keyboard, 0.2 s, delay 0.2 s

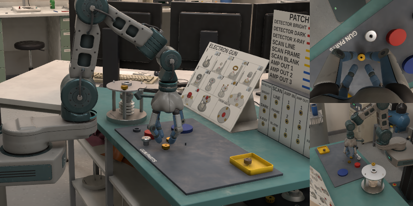R 47 571 1509, -1 100 0, 80 0 59, 37, tips 0 -28 158, 28 0 157, 0 28 157, -28 0 157. Base. Camera 625, 0 29 96, 100 -2 0

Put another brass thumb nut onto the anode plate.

> f6 x1
